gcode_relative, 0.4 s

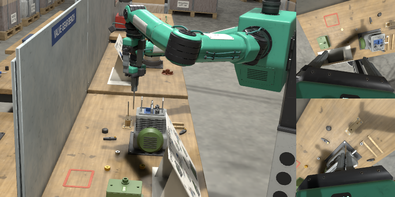R 655 20 239, 2 0 -100, -21 -98 -1, 4. L 500 385 464, 1 -1 -100, 0 -100 1, 110. Base. Camera -214 1908 933, 36 -87 -34, -91 -40 6

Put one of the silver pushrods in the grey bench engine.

T1 G91 G1 X-62.9 Y60.6 Z66.4 A-0.1 B-0.5 C15.9 S0.2
